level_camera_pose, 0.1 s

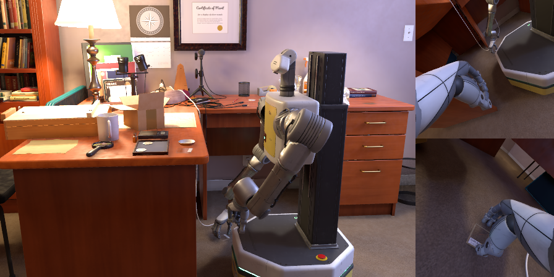R 92 1159 2184, 0 100 0, -84 0 -55, 57, tips 13 15 134, 25 88 135, 6 88 135, -11 89 131. L 119 715 1378, 0 100 0, 24 0 -97, 0, tips 19 -43 120, 22 -57 121, 7 -48 70, -11 -46 63. Camera 1186, 0 25 97, 100 0 0
R523790796500600500416500445057t500500500i500500500m500500500r500500500 L530679595500600500524500403000t500500500i500500500m500500500r500500500

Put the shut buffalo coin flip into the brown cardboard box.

Lt505476487i503522484m500499500r500500499
